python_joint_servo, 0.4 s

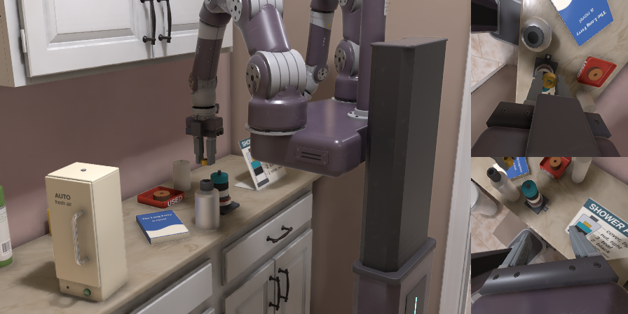R joints 34 2 62 105 77 36 19, 345 -227 207, 34 46 -82, 80 -60 0, 75. L joints -26 32 34 88 0 27 125, 414 17 167, -1 0 -100, 99 17 -1, 27. Torso joints 891. Base. Camera -566 1116 614, 60 -75 -29, -79 -62 -1
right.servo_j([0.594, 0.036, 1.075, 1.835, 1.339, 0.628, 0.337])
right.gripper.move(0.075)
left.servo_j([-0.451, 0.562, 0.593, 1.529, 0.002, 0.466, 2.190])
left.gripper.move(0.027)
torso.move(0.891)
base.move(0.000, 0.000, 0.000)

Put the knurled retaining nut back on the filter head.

left.servo_j([-0.521, 0.608, 0.569, 1.476, -0.011, 0.498, 2.573])
left.gripper.move(0.022)
